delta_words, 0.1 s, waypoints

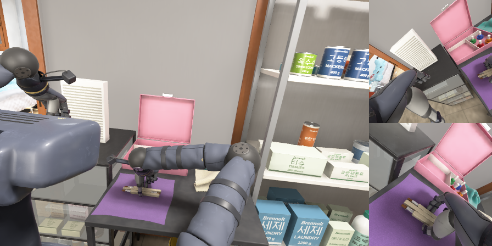R -118 526 677, 0 100 0, 7 0 100, 38, tips 15 21 124, 23 73 125, 6 74 125, -10 40 67, -21 39 60. L -379 258 611, 0 100 0, 7 0 -100, 96, tips 15 12 123, 21 -106 124, 4 -106 125, -13 -107 122, -28 -104 102. Base. Camera 545, 3 33 94, 100 -9 0

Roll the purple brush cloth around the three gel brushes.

R down 1 away 1 tipaway 0 close 1t500500500i500500500m500500500r500500500l501500498 L right 0
